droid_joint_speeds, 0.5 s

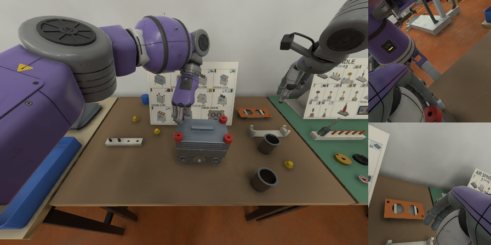R joints 150 65 -109 112 68 -86 78, 531 -323 1044, 0 0 -100, 84 -54 0, 38, tips 15 20 124, 24 73 125, 6 73 125, -10 40 66. L joints 131 -1 -109 49 132 -114 -142, 500 13 975, 0 3 -100, 98 -22 -1, 22, tips 15 -26 124, 23 -63 126, 6 -63 125, -10 -43 56. Torso joints 382. Base. Head 0 45. Camera 182 0 1264, 71 0 -71, 0 -100 0

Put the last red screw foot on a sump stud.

[0.00, 0.00, 0.00, 0.00, 0.00, 0.00, 0.00, 0.60, 0.000, 0.000, 0.000, 0.000, 0.000, 0.000, 0.000, 0.000, 0.000, 0.000, 0.000, 0.000, 0.00, 0.57, 0.12, 0.56, 0.33, 0.88, 1.51, 0.69, -0.001, 0.007, 0.000, 0.001, -0.010, 0.000, 0.001, -0.009, 0.001, 0.000, 0.000, 0.000, 0.001, 0.000, 0.000, 0.000, 0.00, 0.00]
